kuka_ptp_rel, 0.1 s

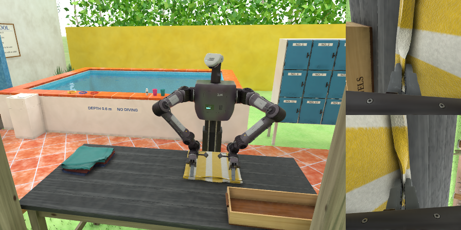R joints 88 26 -145 114 -11 -69 57, 462 -127 22, 77 0 -64, 64 0 77, 4. L joints 87 30 -146 115 -1 -69 47, 460 137 22, 77 0 -64, -64 0 -77, 4. Torso joints 765. Base. Camera 1751 -38 898, -93 -15 -34, -16 99 -1

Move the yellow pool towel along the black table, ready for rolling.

R: GRIP(18.4)
L: GRIP(18.5)
